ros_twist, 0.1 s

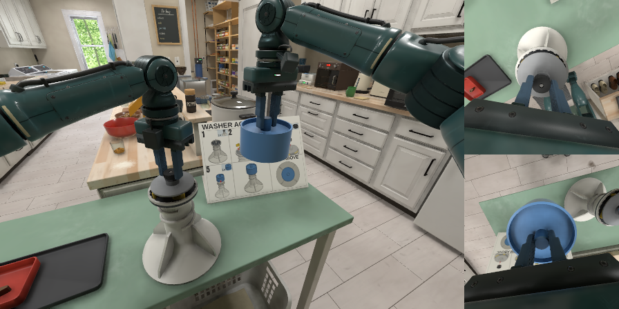R 534 -214 353, -1 1 -100, -17 99 1, 25. L 522 20 257, 0 1 -100, -56 -83 -1, 31. Base. Camera 118 -22 502, 86 -22 -47, -25 -97 0

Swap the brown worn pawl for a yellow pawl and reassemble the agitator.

right_twist: {linear: {x: 0.000, y: 0.000, z: 0.000}, angular: {x: 0.00, y: 0.00, z: 0.00}}
right_gripper: {position: 0.000}
left_twist: {linear: {x: 0.000, y: 0.006, z: -0.001}, angular: {x: 0.00, y: -0.03, z: -0.07}}
left_gripper: {position: 0.000}
cmd_vel: {linear: {x: 0.000, y: 0.000}, angular: {z: 0.00}}
